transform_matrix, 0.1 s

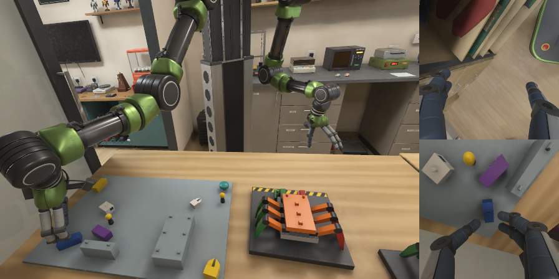R 376 -760 915, 4 -17 -98, 100 -3 5, 30, tips 0 -24 146, 12 23 146, -12 23 147. L 330 220 799, 42 0 -91, -91 0 -42, 126, tips 0 75 145, 12 -74 147, -12 -74 147. Base. Camera 841 -559 1312, -80 35 -48, 44 89 -8
right matrix: 0.040 0.998 0.042 0.376 0.985 -0.032 -0.171 -0.760 -0.170 0.048 -0.984 0.915; gripper: 0.030; thumb: 0.000 -0.024 0.146; index: 0.012 0.023 0.146; middle: -0.012 0.023 0.147
left matrix: 0.002 -0.908 0.419 0.330 -1.000 -0.002 0.001 0.220 0.000 -0.419 -0.908 0.799; gripper: 0.126; thumb: 0.000 0.075 0.145; index: 0.012 -0.074 0.147; middle: -0.012 -0.074 0.147
base: 0.000 0.000 0.000

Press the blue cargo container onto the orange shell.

right matrix: 0.040 0.998 0.043 0.376 0.984 -0.032 -0.173 -0.760 -0.172 0.049 -0.984 0.913; thumb: 0.000 -0.024 0.145
left matrix: 0.002 -0.908 0.418 0.330 -1.000 -0.002 0.000 0.220 0.001 -0.418 -0.908 0.798
